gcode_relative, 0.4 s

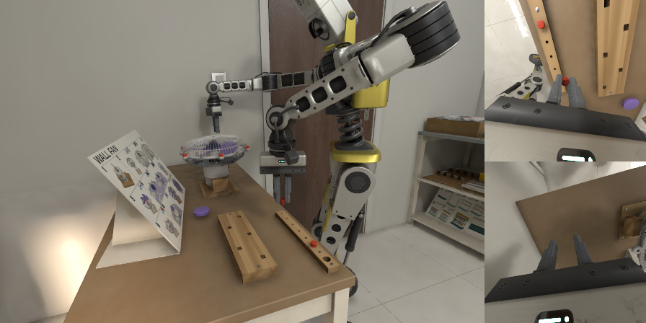R 599 -87 197, -1 0 -100, -56 83 0, 32. L 187 453 101, 0 0 -100, 99 16 0, 14. Base. Camera 101 1026 371, 30 -91 -28, -95 -30 -6

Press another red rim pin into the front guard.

T2 G91 G1 X70.8 Y-47.7 Z40.8 A0.3 B0.2 C4.1 S0.0
